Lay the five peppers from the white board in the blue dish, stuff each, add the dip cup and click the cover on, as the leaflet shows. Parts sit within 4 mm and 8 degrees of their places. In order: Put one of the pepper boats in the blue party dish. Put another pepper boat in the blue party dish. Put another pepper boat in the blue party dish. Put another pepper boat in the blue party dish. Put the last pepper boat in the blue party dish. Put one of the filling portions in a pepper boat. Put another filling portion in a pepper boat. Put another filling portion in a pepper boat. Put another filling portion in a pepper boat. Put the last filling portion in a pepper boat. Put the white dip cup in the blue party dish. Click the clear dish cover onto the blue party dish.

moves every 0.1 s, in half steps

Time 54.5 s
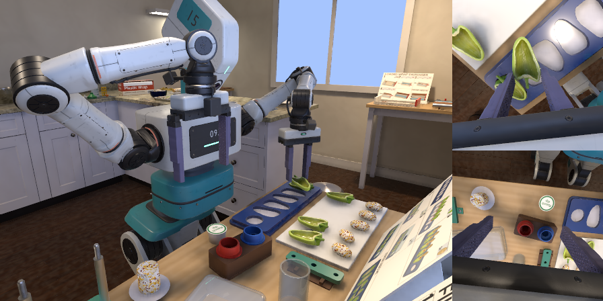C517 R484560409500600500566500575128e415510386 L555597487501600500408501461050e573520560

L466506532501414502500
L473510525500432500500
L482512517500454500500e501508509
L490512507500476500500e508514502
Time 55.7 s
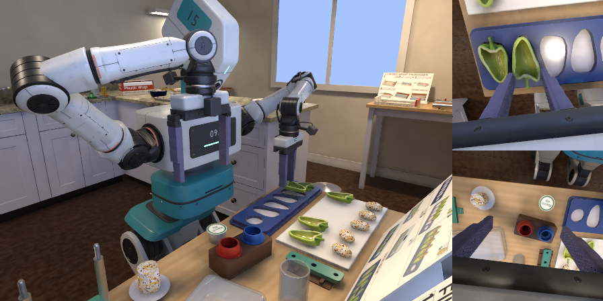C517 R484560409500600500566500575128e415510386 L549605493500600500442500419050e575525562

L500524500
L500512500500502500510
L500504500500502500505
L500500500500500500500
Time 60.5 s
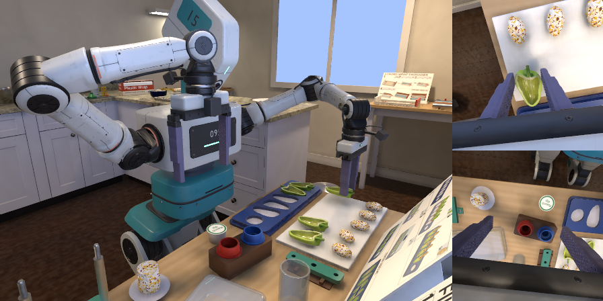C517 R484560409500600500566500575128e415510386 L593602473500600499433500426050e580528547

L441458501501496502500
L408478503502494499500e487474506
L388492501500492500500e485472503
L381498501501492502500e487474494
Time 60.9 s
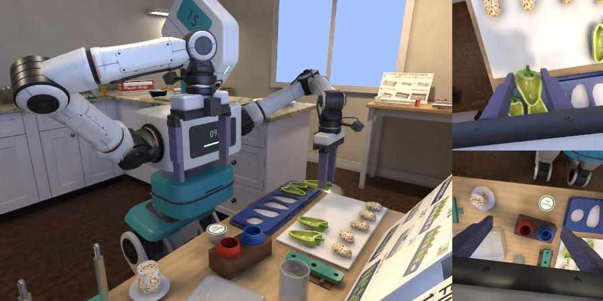C517 R484560409500600500566500575128e415510386 L573597474501600500437501422050e577522548

L382504503501492502500e488476486
L390508503499492503500e490474481
L417512502499494503500
L450514500499496503500
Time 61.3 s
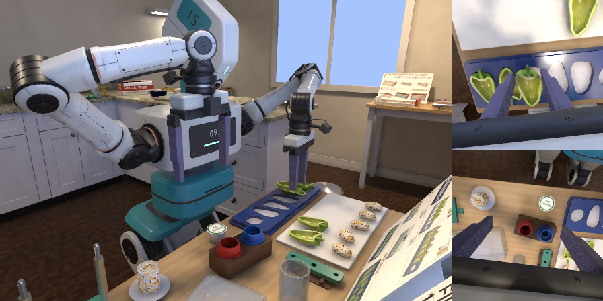C517 R484560409500600500566500575128e415510386 L552599474501600500441501419050e575516545

L476512499
L493506500
hold
hold
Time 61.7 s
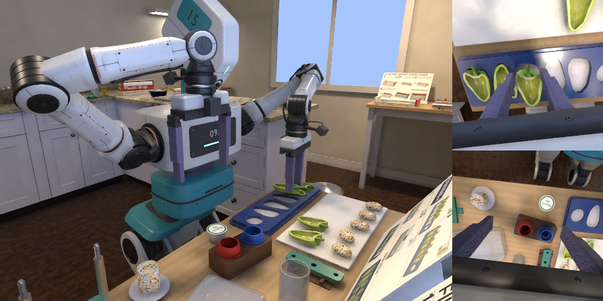C517 R484560409500600500566500575128e415510386 L551600474500600500441500419050e575516543

L500516500
L500530500
L502534499
L500532500
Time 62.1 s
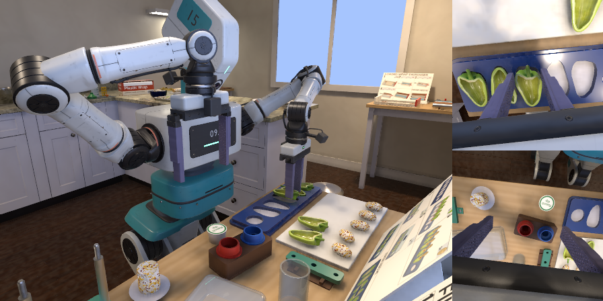C517 R484560409500600500566500575128e415510386 L551606474500600500441500419050e576518542

L500524500
L500512500500500500510
L500504500500500500505
hold
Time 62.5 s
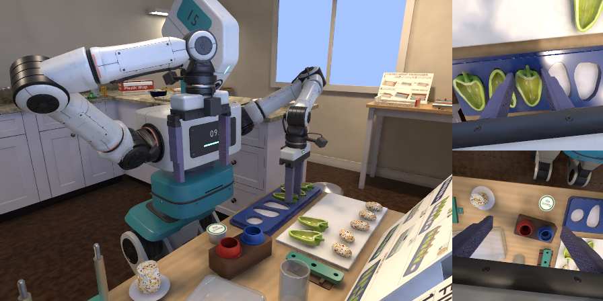C517 R484560409500600500566500575128e415510386 L551609474500600500441500419051e577519541

hold
hold
hold
hold
hold
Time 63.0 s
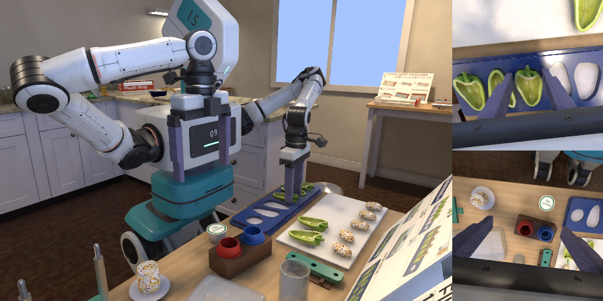C517 R484560409500600500566500575128e415510386 L551609474500600500441500419055e577519541

L500486500
L501472494
L507456471500502500500
L515446442500506500500
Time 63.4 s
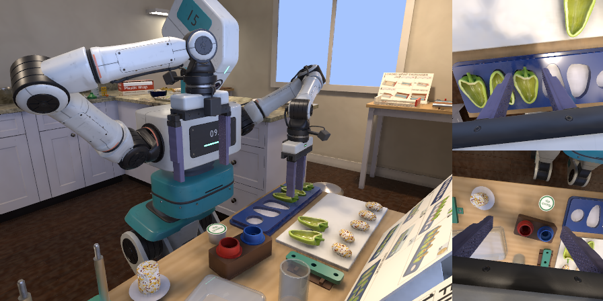C517 R484560409500600500566500575128e415510386 L552601470500600500440500420055e576518540

L522462406500512500500e487482422
L529486380500516500500
L531500369500516500500
L530506375500514500500
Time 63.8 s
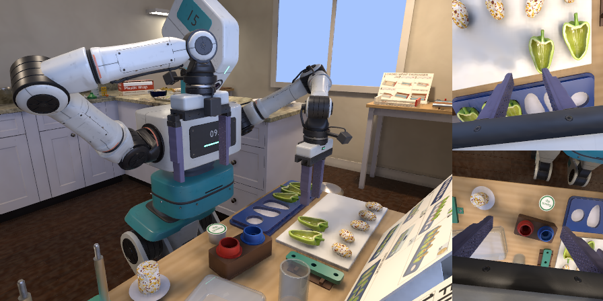C517 R484560409500600500566500575128e415510386 L558598444499600501432500427055e574517519

L523512401499512498500
L517516431497508499500
L510514465497504499500
L504508488
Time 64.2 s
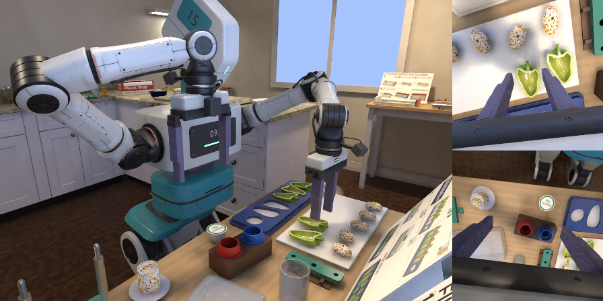C517 R484560409500600500566500575128e415510386 L561601431499600501428500430055e571522505

L502504499
hold
hold
L500500500
L500502500
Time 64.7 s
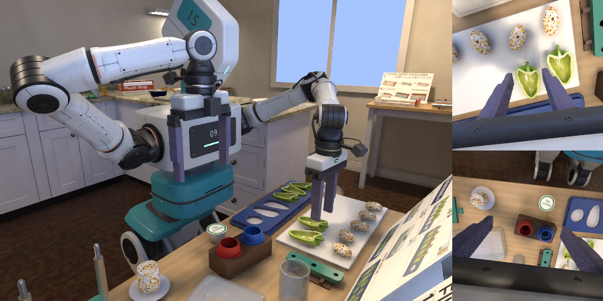C517 R484560409500600500566500575128e415510386 L561601431500600500428500430055e571522505

L500512500
L501524502
L501530502
L500530500
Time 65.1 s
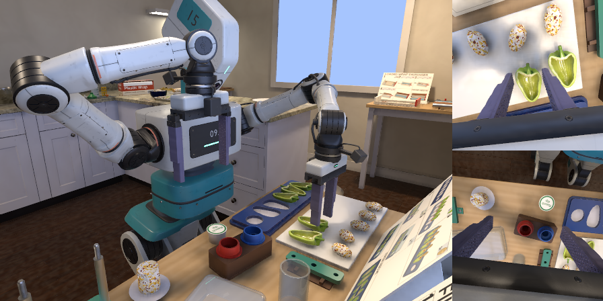C517 R484560409500600500566500575128e415510386 L561605432500600500428500431055e572524505

L500520500
L500510500
L500504500
hold
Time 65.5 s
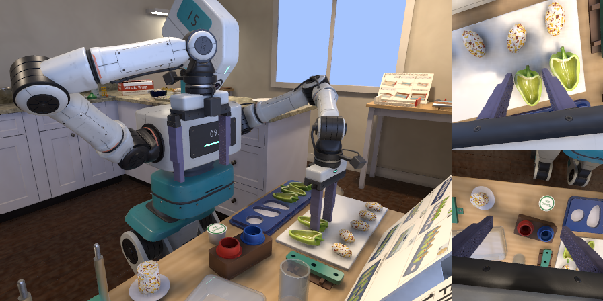C517 R484560409500600500566500575128e415510386 L561608432500600500428500430055e573525504

L500500500500502500492
hold
hold
hold
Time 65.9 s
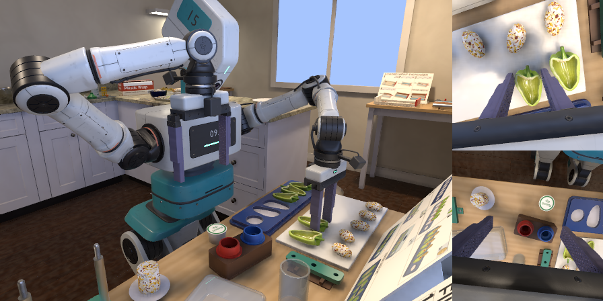C517 R484560409500600500566500575128e415510386 L561608432500600500428500431050e573525504

hold
L500500500500498500496
hold
hold
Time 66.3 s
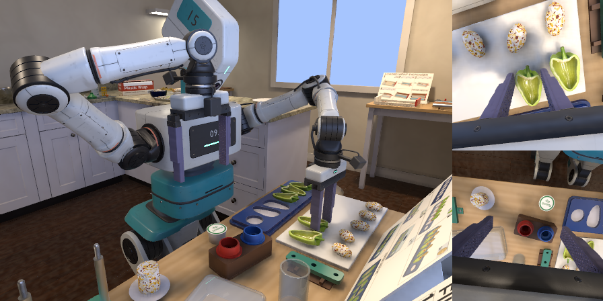C517 R484560409500600500566500575128e415510386 L561608432500600500428500430049e573525504

L500486500
L500470500500504500500
L496454508499516498500e492474513
L487446516500534500500
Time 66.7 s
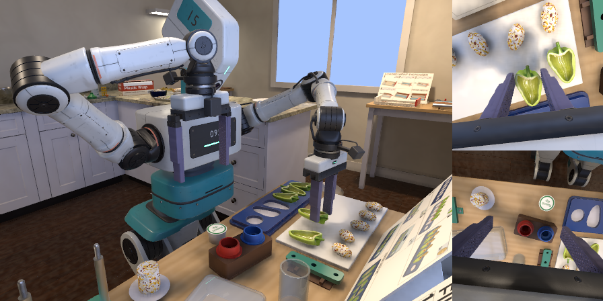C517 R484560409500600500566500575128e415510386 L561601433500600500422500437049e572522506

L475462528500562500500
L470486539500584500500
L466498544503594501500
L465500545503598501500
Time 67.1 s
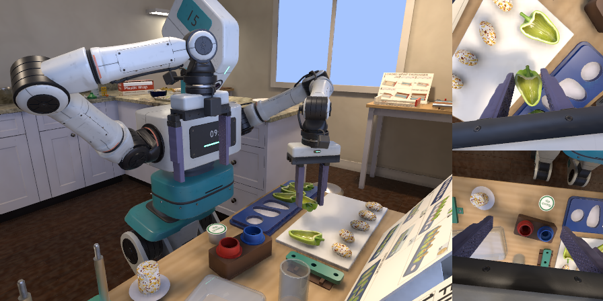C517 R484560409500600500566500575128e415510386 L554597441501600500400501496049e574521512

L465500545501598502500e514508529
L466500546501598502500
L465500545500598500500
L465500545500598500500
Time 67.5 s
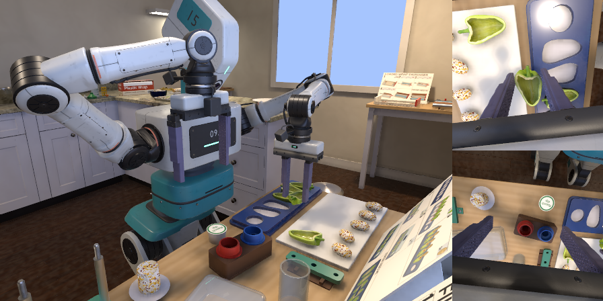C517 R484560409500600500566500575128e415510386 L546597451501600499425501566049e577524519

L465500545503598501500
L465500545503598501500e508510516
L464500543501598502500e507508517
L465500545501598502500
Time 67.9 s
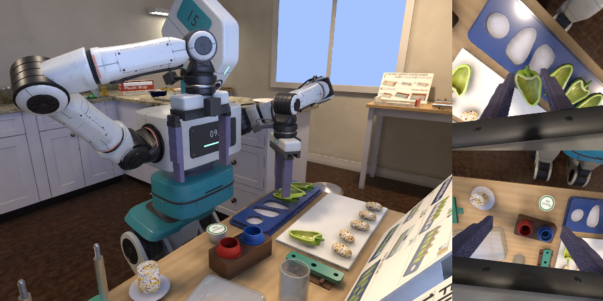C517 R484560409500600500566500575128e415510386 L538597461500600499490501600049e580527523

L465502545503598501500
L466506544502594499500
L473510535500576500500e504510507
L480514525501554502500e505510504
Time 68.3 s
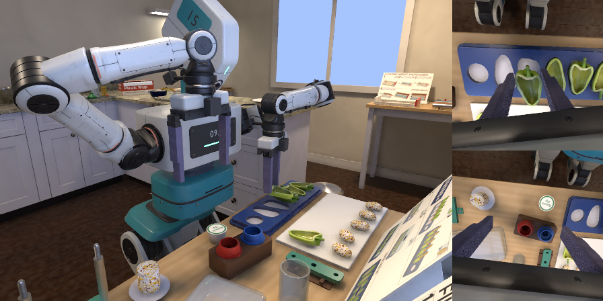C517 R484560409500600500566500575128e415510386 L532598469501600499547500588049e581530525

L490512514503528501500
L498508504500510500500
L500504500500502500500
hold
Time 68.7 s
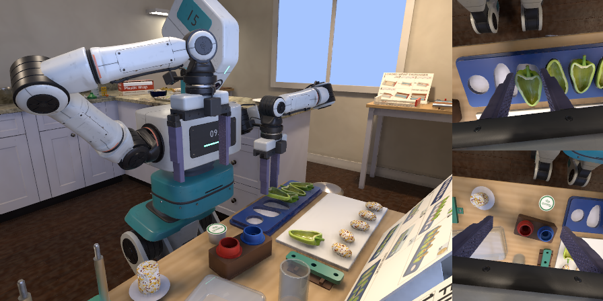C517 R484560409500600500566500575128e415510386 L531600470500600500559500581049e582532525

hold
L500514500
L500528500
L500534500500502500500
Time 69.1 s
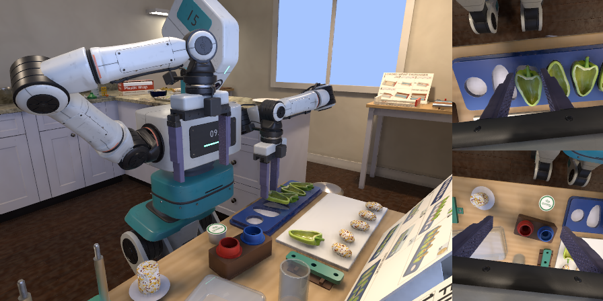C517 R484560409500600500566500575128e415510386 L531604470500600500559500581049e583533524

L501532497
L500522500
L500512500500500500510
L500504500500500500505
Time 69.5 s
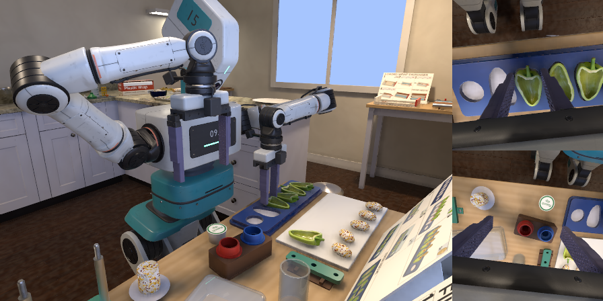C517 R484560409500600500566500575128e415510386 L531609470500600500559500581049e583536523

hold
hold
hold
hold
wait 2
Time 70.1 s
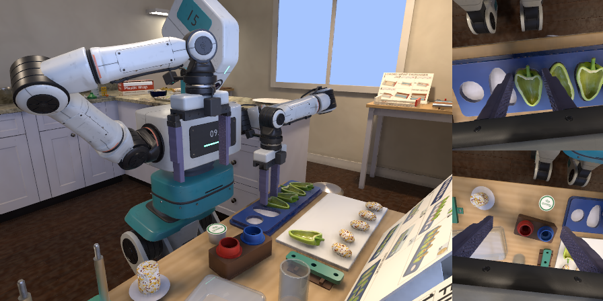C517 R484560409500600500566500575128e415510386 L531609470500600500559500581054e583536523

L500488500
L501472494500500500504
L512454471
L524446446500498500500
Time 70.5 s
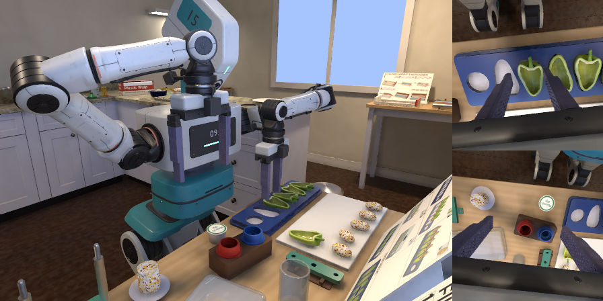C517 R484560409500600500566500575128e415510386 L532601466500600500559500581058e582534523

L536462412e484482458
L545486387500498500500
L552498375499496498500
L554502374
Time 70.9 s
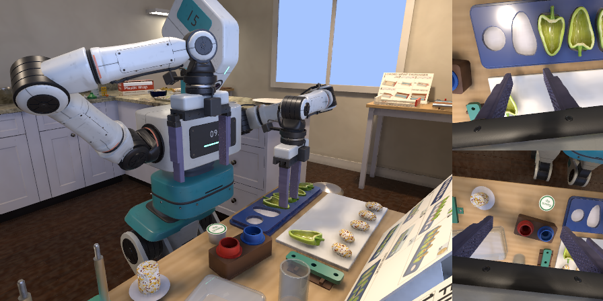C517 R484560409500600500566500575128e415510386 L543597441500600501557500582058e578533510

L554504374497496499500
L552506379
L540512404499498498500
L528516434498498497500
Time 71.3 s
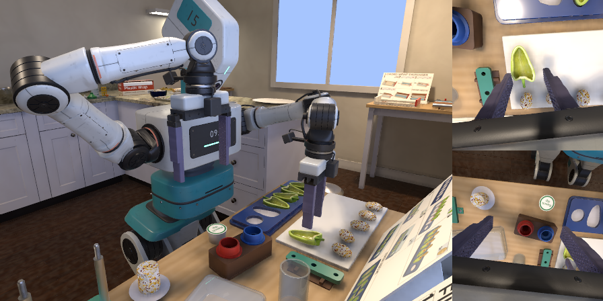C517 R484560409500600500566500575128e415510386 L552599419499600501555499583058e570537492

L516514466
L507508488
L502504499
hold
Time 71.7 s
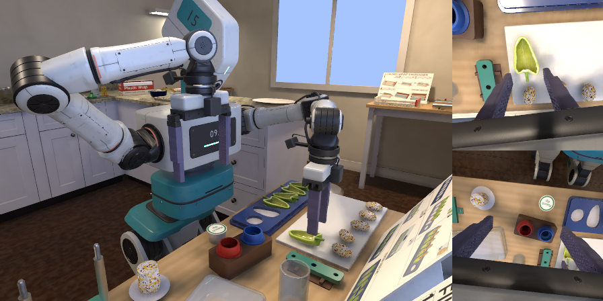C517 R484560409500600500566500575128e415510386 L554600416500600500555500583058e568538489

hold
hold
L500514500
L499526498
L500532500e503508501
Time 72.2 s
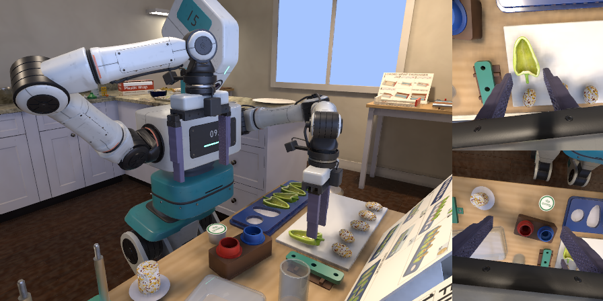C517 R484560409500600500566500575128e415510386 L553604416500600500555500583058e569539489

L500528500
L500520500
L498512501
L500504500
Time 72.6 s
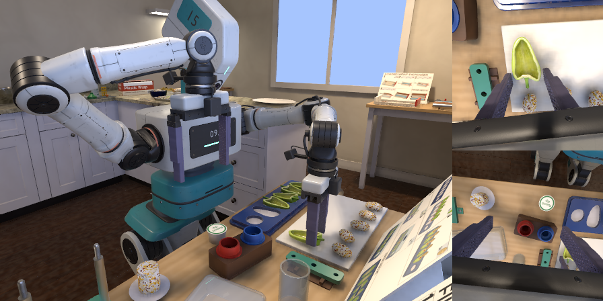C517 R484560409500600500566500575128e415510386 L553608416500600500555500583058e569541489

hold
L500500500500498500488
hold
hold
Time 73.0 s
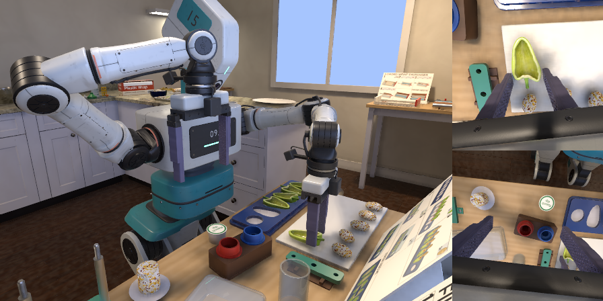C517 R484560409500600500566500575128e415510386 L553608416500600500554500584051e569541489

hold
hold
hold
L500486500
L498470501
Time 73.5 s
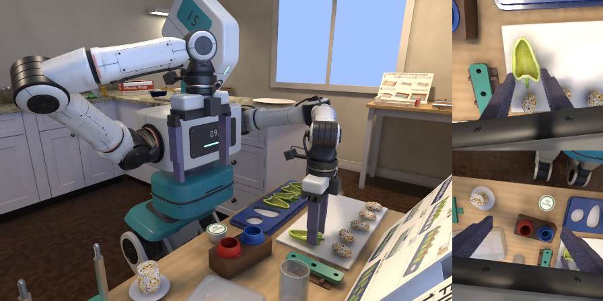C517 R484560409500600500566500575128e415510386 L553607416500600500554500584050e569540489

L489454517500502500500
L478446539
L459460572501502502500
L443484599501504502500
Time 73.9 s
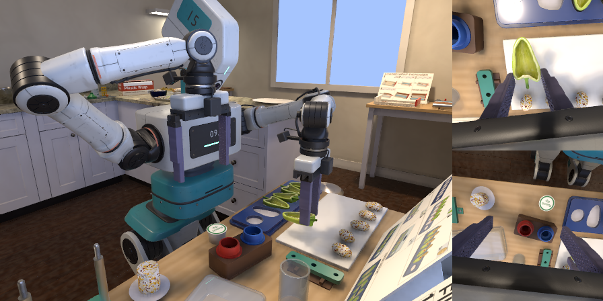C517 R484560409500600500566500575128e415510386 L548597424501600499555500583050e572535496

L434500615501504502500e533486569
L434504615e526484565
L448510592504502502500
L462516563504504502500
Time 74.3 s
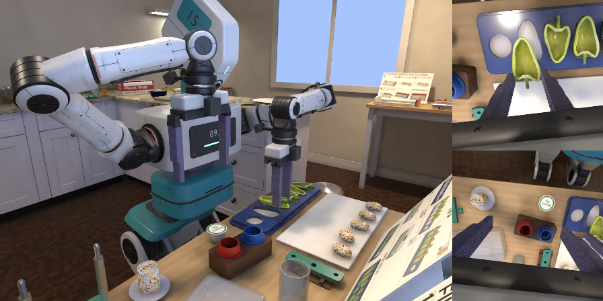C517 R484560409500600500566500575128e415510386 L535598447501600499558500582050e578532510

L480514532
L493508512
L498504501
hold
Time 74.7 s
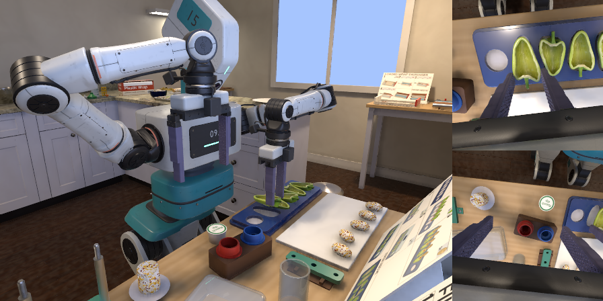C517 R484560409500600500566500575128e415510386 L532600452500600500558500581050e579533511

hold
hold
L500514500
L500530500
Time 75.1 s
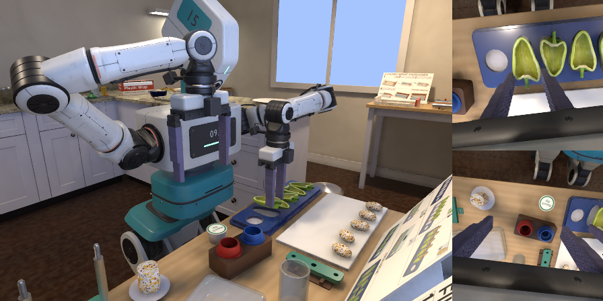C517 R484560409500600500566500575128e415510386 L532602452500600500558500581050e579533511

L500536500
L500532500
L500522500
L500512500500500500510
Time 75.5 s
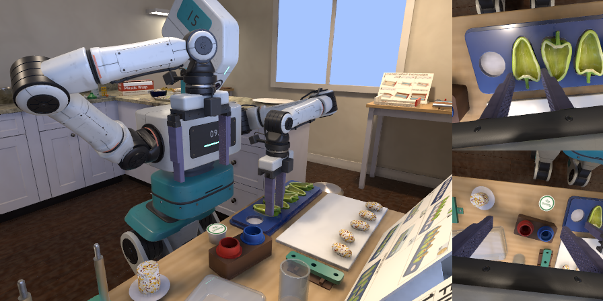C517 R484560409500600500566500575128e415510386 L532608452500600500558500581050e580537510

L500504500500500500505
hold
hold
hold
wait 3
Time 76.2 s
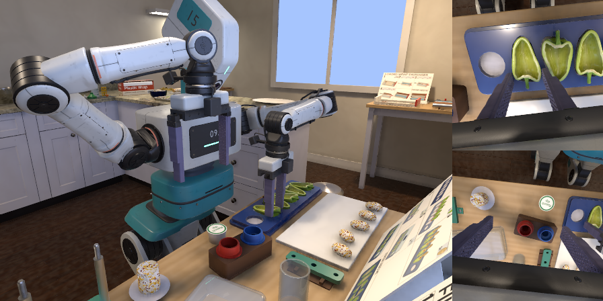C517 R484560409500600500566500575128e415510386 L532609452500600500559500581055e580537510

L502490499
L503476498499502498482
L518460488499508498500
L539452472498518497500
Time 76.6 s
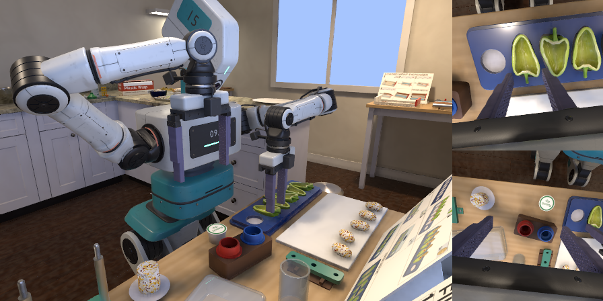C517 R484560409500600500566500575128e415510386 L534604450501600500561500580055e579535510

L568466451495532496500e499494503
L590486434494542494500e501506497
L603496428494546494500e502516492
L605500424493548493500
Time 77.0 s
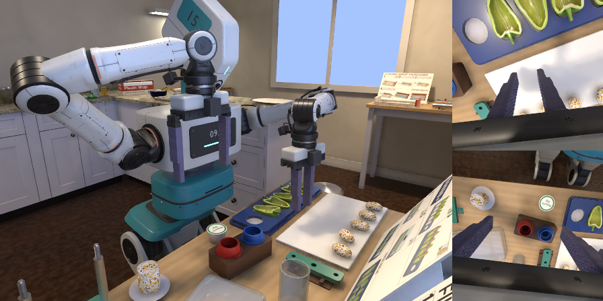C517 R484560409500600500566500575128e415510386 L549599439502600496578501562037e579536510

L603504423491548494500
L594508429491546494500
L573512447492534496500
L546514465493522497500
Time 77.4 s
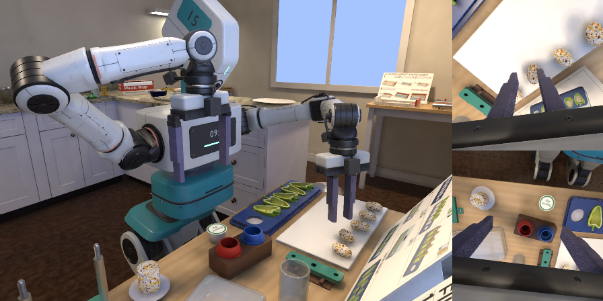C517 R484560409500600500566500575128e415510386 L572600423503599490595501530037e579541504

L521512481496512498500
L507506493
hold
hold
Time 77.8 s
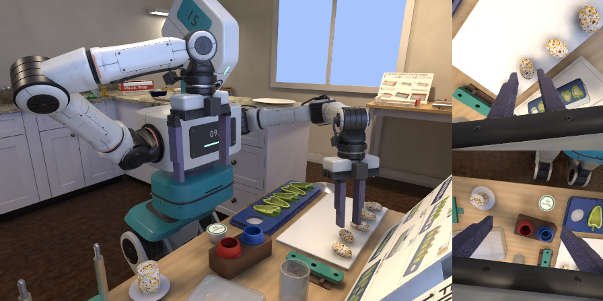C517 R484560409500600500566500575128e415510386 L575602421503599488597500525037e578542503

L500512500
L498524501
L498532501
L500530500
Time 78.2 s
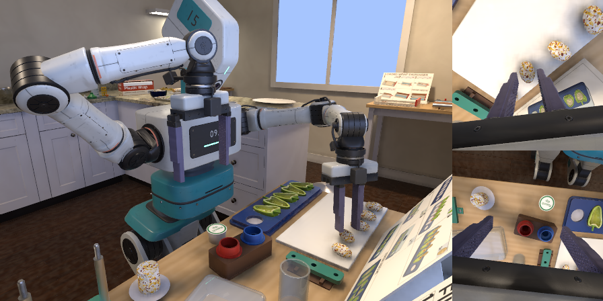C517 R484560409500600500566500575128e415510386 L575606421503599488597500525037e579544504

L500522500
L500514500
L500508500
L499504498
